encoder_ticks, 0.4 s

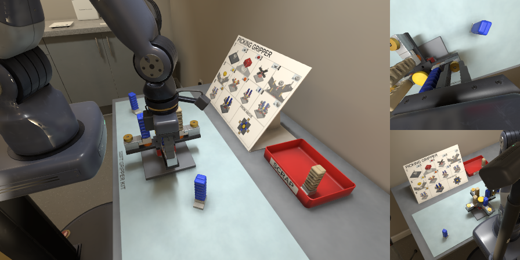R joints 21 31 120 0 28 164, 337 -106 126, 0 0 -100, -9 -100 0, 22. Torso joints 538. Base. Camera 293 -478 466, 23 76 -61, 95 -31 -3
2288,2403,3418,2051,2369,3915,22,538,0,0,2048

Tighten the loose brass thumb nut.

2287,2404,3417,2050,2369,3928,33,538,0,0,2048
